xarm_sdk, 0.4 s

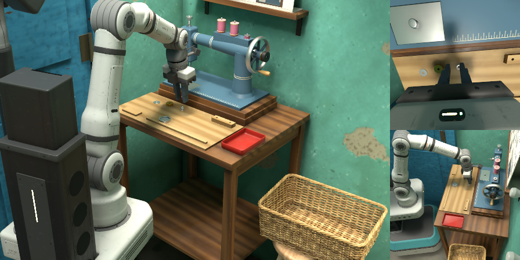R 547 -34 51, 14 -4 -99, -30 -96 0, 22. Base. Camera -974 -716 793, 82 34 -46, 39 -92 1
arm.set_servo_cartesian([547.2, -33.5, 50.6, -179.8, -8.3, -17.3])
arm.set_gripper_position(173)
base.move(0.0, 0.0, 0.0)

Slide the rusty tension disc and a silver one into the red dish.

arm.set_servo_cartesian([574.3, -16.3, 75.0, -179.4, -26.6, -17.5])
arm.set_gripper_position(258)
base.move(0.1, 0.0, 0.0)
